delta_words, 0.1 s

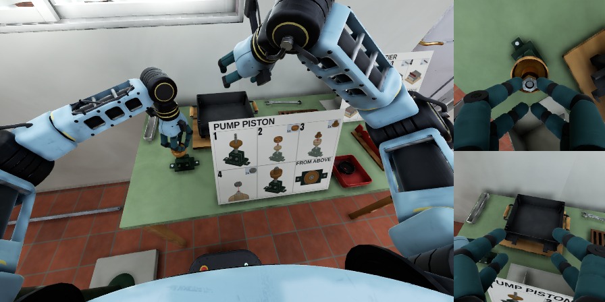R 32 207 402, -26 70 67, 93 0 36, 57, tips 19 -37 131, 19 37 131, -19 37 131, -19 -37 131. L -163 430 351, 0 100 0, 46 0 89, 14, tips 19 15 131, 19 -15 131, -19 -9 129, -19 9 129. Base. Camera 1377, 0 80 60, 100 0 0

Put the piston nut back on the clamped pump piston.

R right 0 open 1t500500500i500500500m500500500r500499500 L left 3 near 3 cw 10 open 4t500503500i500497500m500496500r500503500 B500500500
